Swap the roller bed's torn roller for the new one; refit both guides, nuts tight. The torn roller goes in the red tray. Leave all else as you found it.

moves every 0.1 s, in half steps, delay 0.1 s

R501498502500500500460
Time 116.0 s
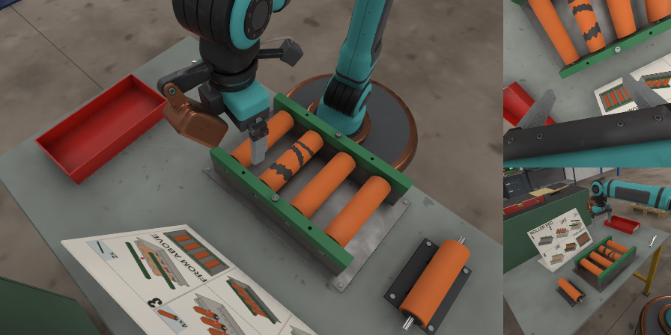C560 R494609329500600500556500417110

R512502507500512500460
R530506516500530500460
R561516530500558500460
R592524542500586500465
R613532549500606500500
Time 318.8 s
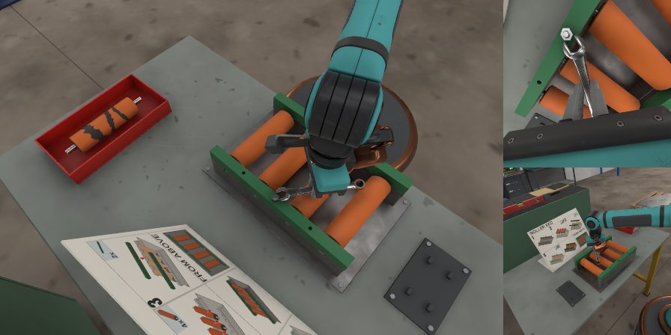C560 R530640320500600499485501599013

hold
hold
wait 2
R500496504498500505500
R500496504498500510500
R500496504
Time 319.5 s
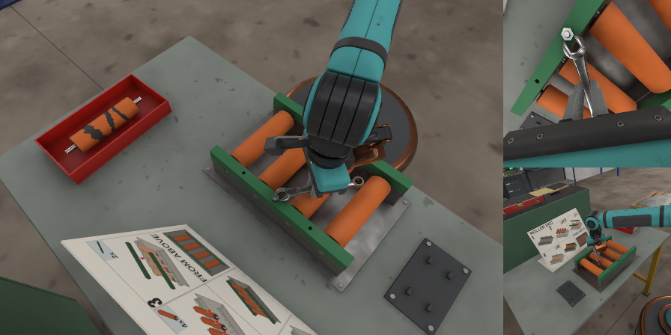C560 R530641320500600500483500599013

R497496504498500505500
R496496500
R493496499
R493496499499500498500
R490498498501500497500
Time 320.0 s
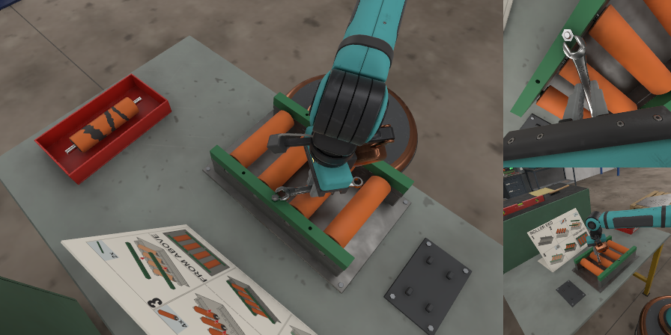C560 R530640320496600499483500599013

R491498500502500495500
R490498498501500493500
R490496498
R490496498501502497500
hold
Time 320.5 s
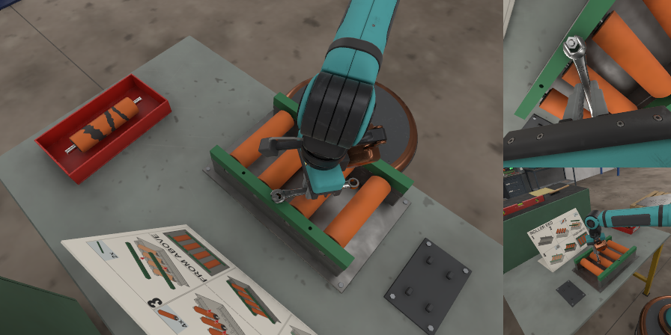C560 R527640319500600499482501598013

hold
R499498503500500500500
hold
hold
R500498482500534500500
R500498464500566500500
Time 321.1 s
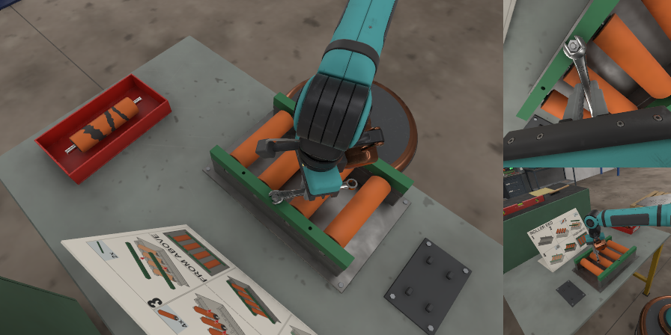C560 R527640318500600500483500599013

R500498453500584500500
R494498452498582501500
R490498456496576502500
R484498459496572500500
R480498459495572503500
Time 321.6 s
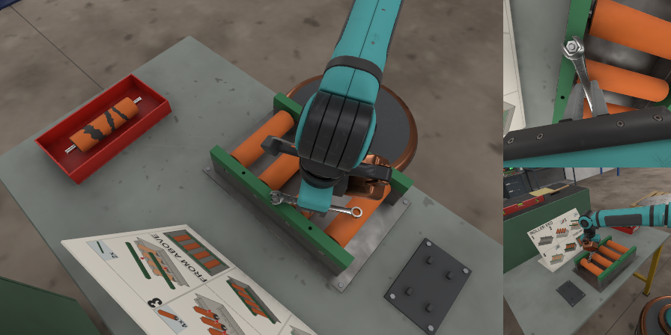C560 R527640311500600502530498595013

R474498461495572503500
R471498463495572503500
R467498465495572503500
R462498467495572504500
R459498471495572504500
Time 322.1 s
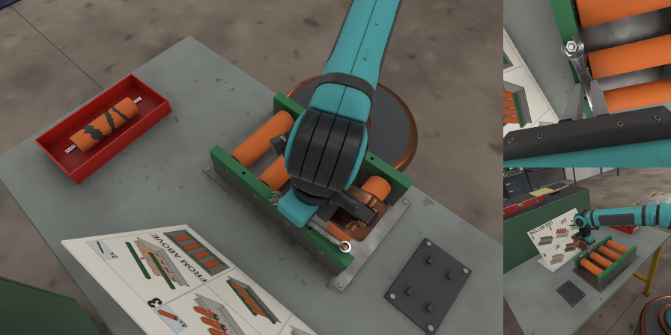C560 R523640305501600502571497570013

R455498475495572504500
R452498479496570506500
R448498485495570507500
R447498488495570507500
R452498492495560509500
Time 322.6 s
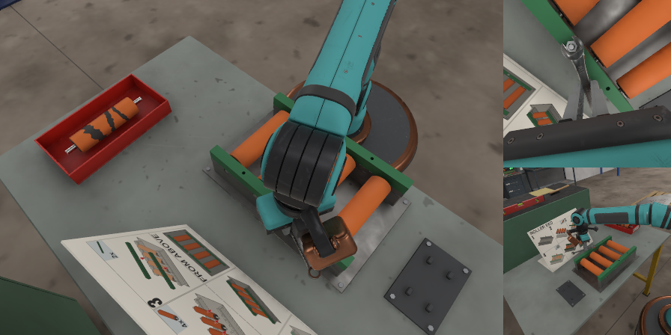C560 R517640300503600502595497530013

R456498497497548508500
R464498500497534508500
R467498501497526508500
R472498502497518508500
hold
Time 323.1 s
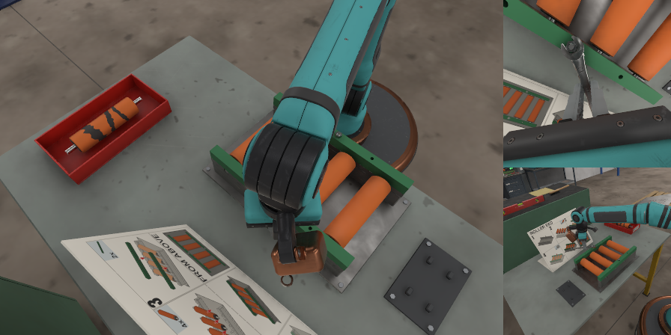C560 R513640299503600501600497502013

hold
hold
R475498503497512508500
R473498504500516509500
R470498503500518509500
R470498503500518509500
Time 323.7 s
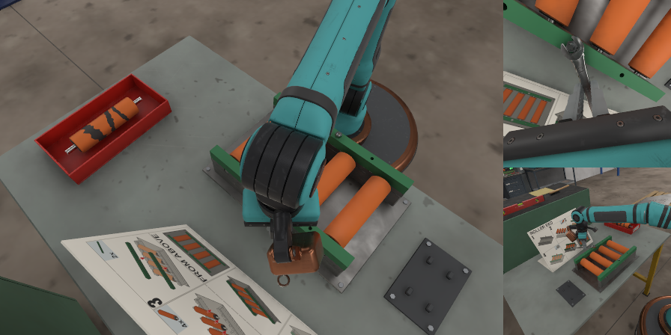C560 R512640299504600500600496499013

hold
hold
hold
R482498504498500510500
R493498504498486510500
R502498504498478510500
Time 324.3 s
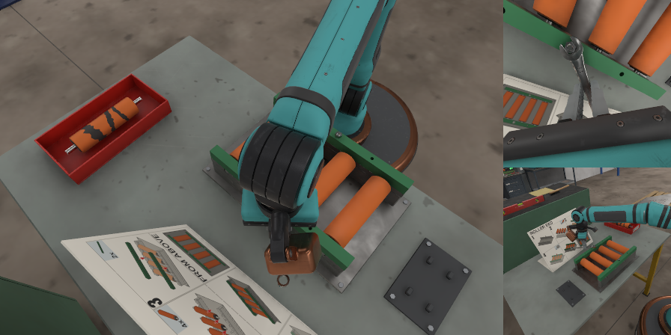C560 R512640299504600500600496497014

R507498505500478509500
R507498505499482507500
R504496505
R504496500
R504496494
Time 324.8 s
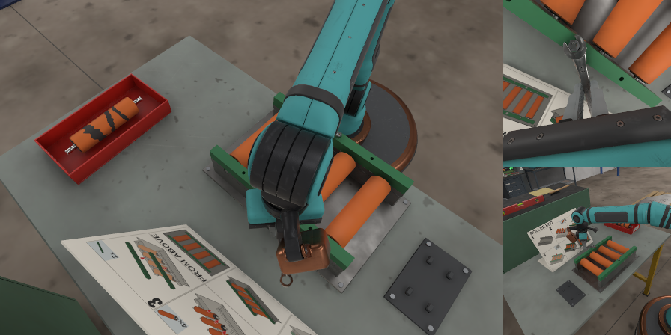C560 R513641299501600499600500509013

R505496488
R508498485
R506498486
R506492490
R508470498500498500500
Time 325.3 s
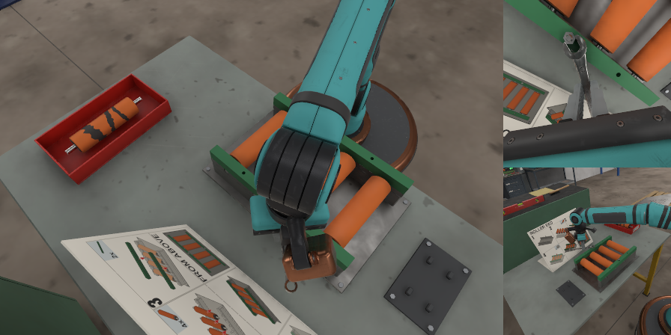C560 R514641296500600500599500511013

R514448511500492500500
R542442540500480500500
R572454570500468500500
R597472595500460500500
R607486606500458500500
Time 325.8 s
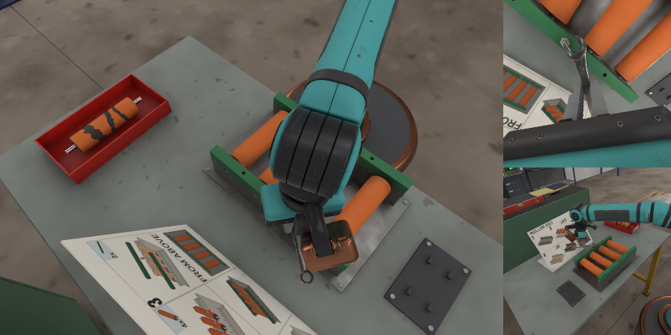C560 R520633300500600500598500520013

R610496607500456500500
R610498607502456499500
R610498607502456499500
R610498607501458497500
R605506602499458498500
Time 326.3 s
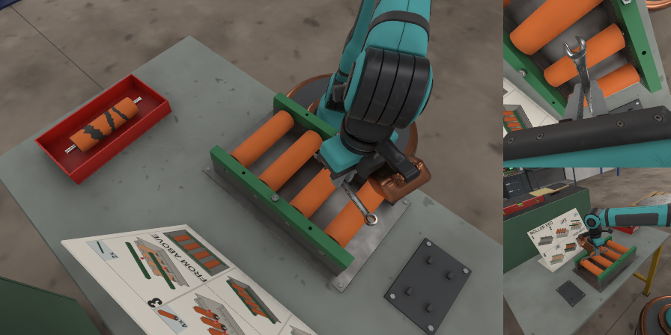C560 R543632322499600500587501550013

R595516594499462498500
R566530568502472499500
R536538538502484499500
R513532514
hold
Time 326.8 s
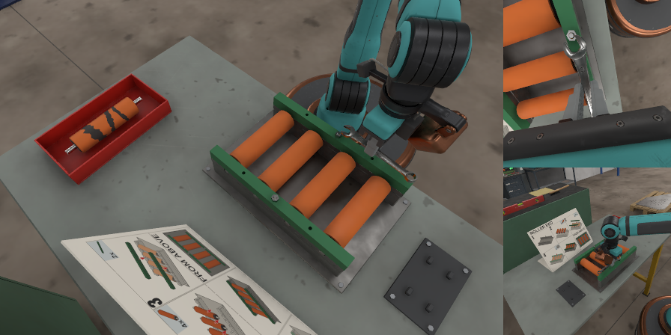C560 R560636339499600500572501570013

hold
hold
hold
R501498502500498500500
R501502502501498502500
R501506502504498503500
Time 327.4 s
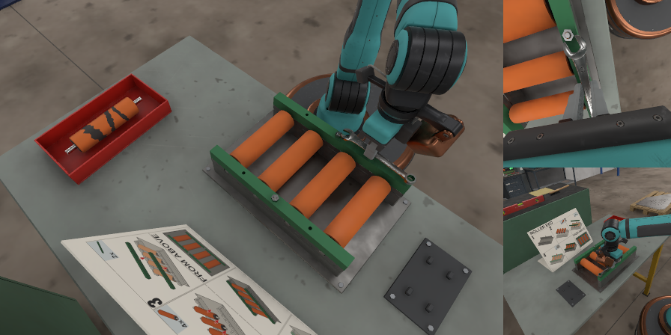C560 R561639340500600500571500571013

R502510504505498506500
R502508504
R500504504
R496500506
R495500507503500501500
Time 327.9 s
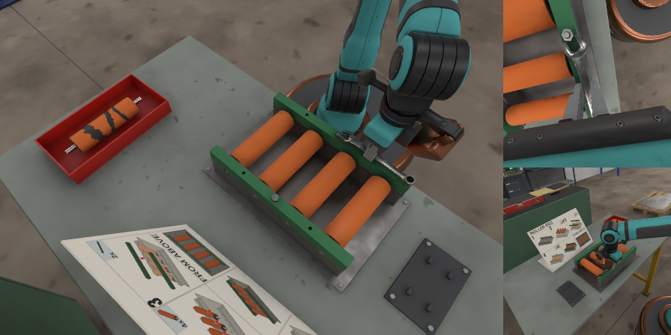C560 R561640340497600502570500571013

R492500506
R491500509500500500500
R487500511497500499500
R489498510496500495500
R491498509496502495500
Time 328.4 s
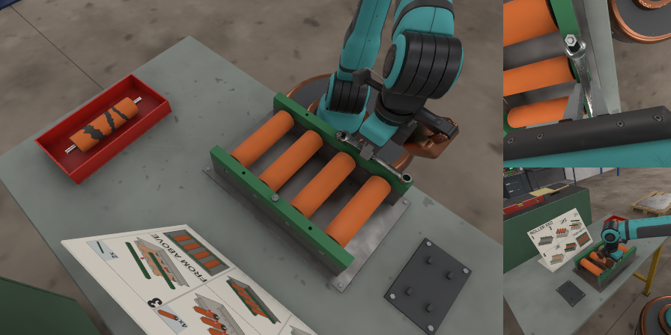C560 R559641341498600501570500572013

R491498509
hold
hold
R497496504500506500500
R486496494500530500500
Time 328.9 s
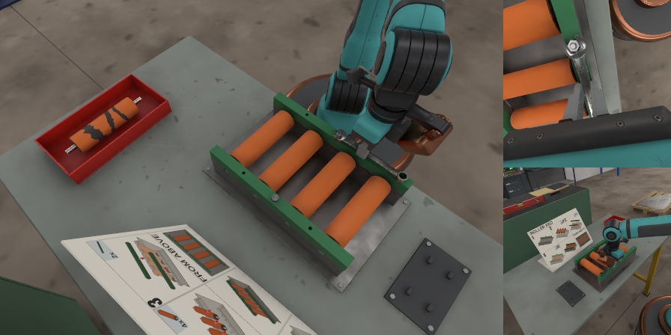C560 R558641341500600500570500571013

R474496484500558500500
R466496481500576500500
R463496483501578502500
R461496488499574503500
R460496491499572503500
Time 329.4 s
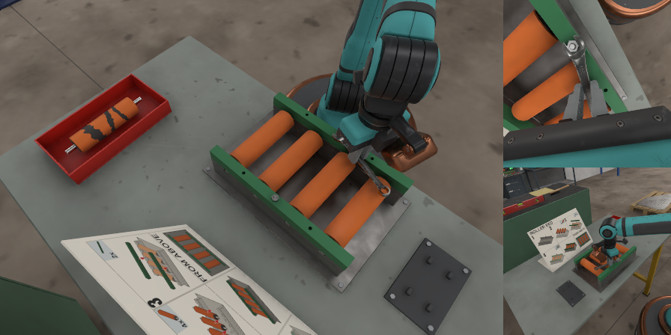C560 R553641338501600500593499537013

R458496496499570503500
R458496500499572503500
R458496505499572503500
R455496509501572502500
R455496513501572502500
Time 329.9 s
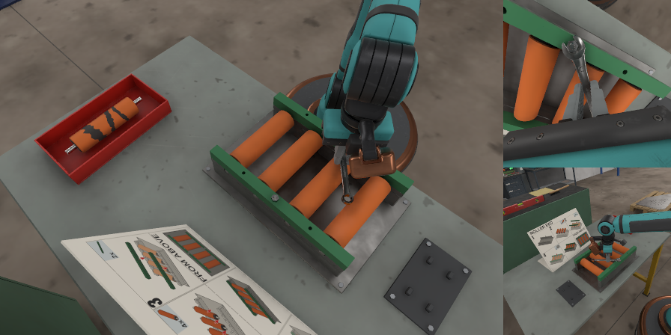C560 R545641336501600500599499488013

R458496518501572502500
R458496523502574504500
R459496526502574504500
R462498532502574504500
R464498535502572504500
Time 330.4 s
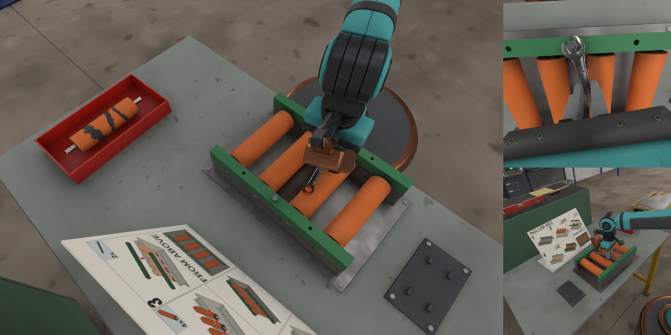C560 R538641338502600499581498442013

R468498540504572503500
R472498543504574503500
R475498545506574504500
R480498550505574502500
R483498553505572502500
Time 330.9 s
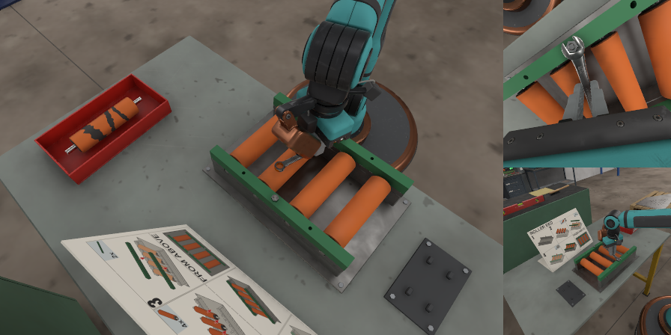C560 R532641344501600498544497410013

R487498555505572502500
R492498557507572501500
R498498559507572501500
R505498560507572501500
R508498558508570498500
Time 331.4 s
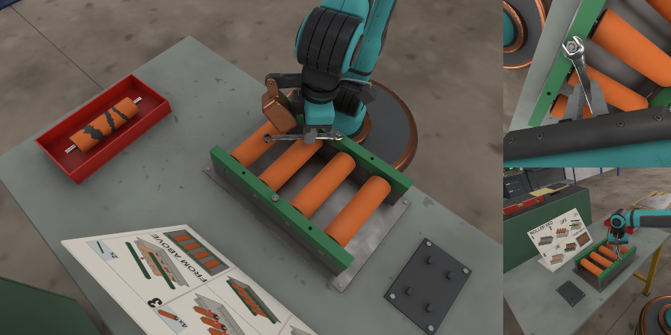C560 R530641351500600496496496400013

R512498552508558498500
R513498545508546498500
R514498538510532497500
R512498534510524497500
R512498530509516496500
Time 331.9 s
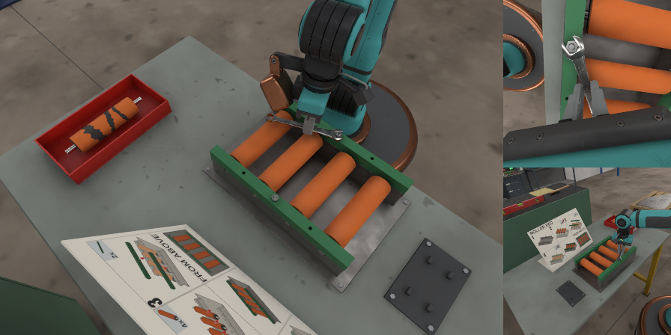C560 R531641357499600496463496407013

hold
R510498526509510496500
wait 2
R508498516509498496500
R504498507509488496500
R501498502509482496500
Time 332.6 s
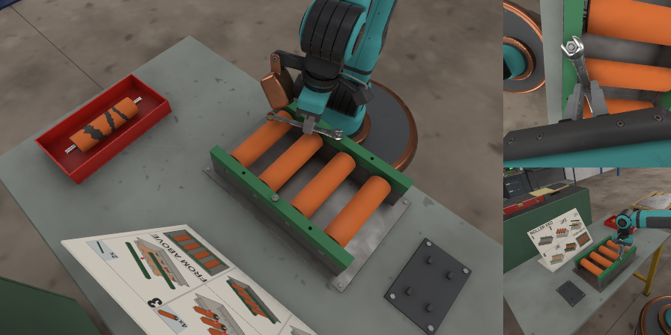C560 R531641357498600496462495408013

R498498496507480496500
R498498496505484497500
R496498497
R494498501
R490498503
